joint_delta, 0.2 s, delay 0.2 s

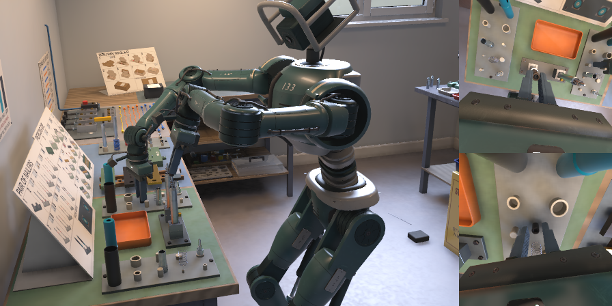R joints 92 31 -121 75 -80 63 -160, 542 -215 814, 0 -1 -100, 35 -94 1, 25. L joints 98 27 -91 111 77 -88 85, 457 57 1001, 34 1 -94, 1 -100 0, 13. Torso joints 382. Base. Camera 581 1391 1498, -20 -92 -33, -98 22 -3

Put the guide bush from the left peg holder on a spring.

R492498499496496493500500 L486500491503483510505487
